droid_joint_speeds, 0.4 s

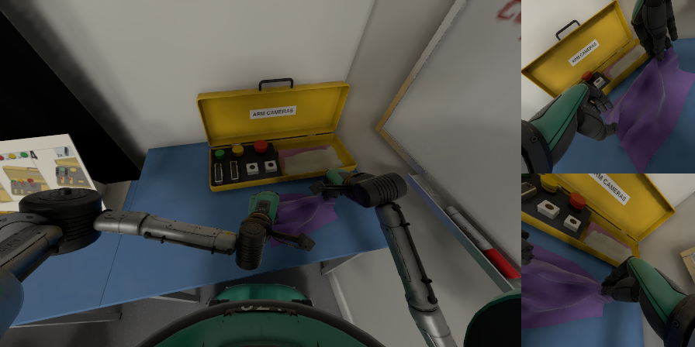R joints -6 18 -7 136 5 -85 19, 400 -201 856, 1 0 -100, 100 -3 1, 0, tips 15 42 126, 20 55 126, 3 51 126, -13 47 122, -28 49 110. L joints 59 30 -101 126 -5 -84 99, 361 -39 826, 24 -16 -96, -96 12 -26, 30, tips 15 -24 125, 21 -69 125, 4 -69 125, -13 -69 122, -27 -71 110. Torso joints 267. Base. Head 0 46. Camera 123 0 1314, 62 0 -78, 0 -100 0

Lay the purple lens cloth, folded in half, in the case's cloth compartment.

[0.00, 0.00, 0.00, 0.00, 0.00, 0.00, 0.00, 1.00, 0.000, 0.000, 0.000, 0.000, 0.000, 0.000, 0.000, 0.000, 0.000, 0.000, 0.000, 0.000, 0.000, 0.000, 0.000, -0.15, -0.15, -0.06, -0.25, -0.38, -0.02, 0.29, 0.69, 0.000, 0.000, 0.000, 0.000, 0.000, 0.000, 0.000, 0.000, 0.000, 0.000, 0.000, 0.000, 0.000, 0.000, 0.000, 0.000, 0.000, 0.000, 0.000, 0.00, 0.00]
